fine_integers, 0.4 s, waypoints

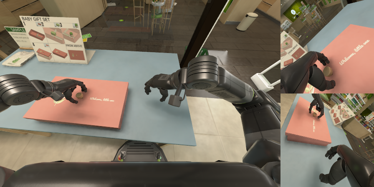R 339 -70 143, 0 1 -100, 61 79 1, 56, tips 15 11 124, 23 82 125, 6 82 125, -10 40 66, -22 39 60. L 367 318 97, 1 -2 -100, -97 25 -1, 57, tips 15 -10 125, 24 -82 126, 6 -83 125, -10 -40 66, -21 -39 59. Base. Head 0 52. Camera 109 0 517, 54 0 -84, 0 -100 0
33946,-6962,14288,-10190,-29702,-123,5626,1489,1093,12426,2341,8204,12525,619,8234,12494,-1007,4048,6648,-2152,3867,5992,36721,31787,9737,19221,-24823,280,5707,1520,-1050,12461,2413,-8212,12556,647,-8301,12516,-979,-4035,6613,-2139,-3856,5911,0,0,0,-16,9086

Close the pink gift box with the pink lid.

34183,-8619,15362,-10491,-29629,13,8923,1485,-686,12434,2344,9994,12536,622,10160,12502,-1010,4054,6653,-2108,3916,5953,36715,31800,11984,19210,-24808,93,9050,1518,831,12420,2316,-9943,12568,650,-10179,12524,-981,-4042,6631,-2110,-3844,5865,-3,0,2,-14,9085
